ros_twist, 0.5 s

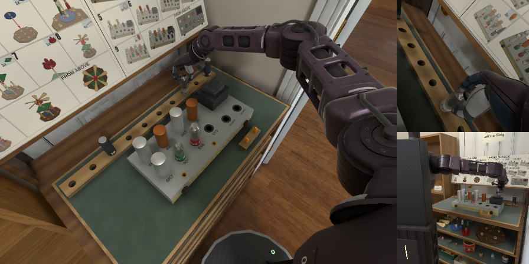R 487 -568 92, 0 0 -100, 100 -5 0, 30, tips 13 17 104, 21 59 105, 6 60 105, -8 34 51, -18 33 46. Base. Camera 255 -15 614, 17 -54 -83, -96 -29 -1

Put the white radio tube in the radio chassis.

twist: {linear: {x: -0.041, y: 0.036, z: 0.139}, angular: {x: 0.01, y: 0.01, z: 0.20}}
gripper: {position: 0.015}
thumb: {thumb_x: 0.000, thumb_y: 0.000, thumb_z: 0.000}
index: {index_x: 0.000, index_y: 0.000, index_z: 0.000}
middle: {middle_x: 0.000, middle_y: 0.000, middle_z: 0.000}
ring: {ring_x: 0.000, ring_y: 0.001, ring_z: -0.003}
little: {little_x: -0.001, little_y: 0.002, little_z: -0.003}
cmd_vel: {linear: {x: 0.000, y: 0.000}, angular: {z: 0.000}}
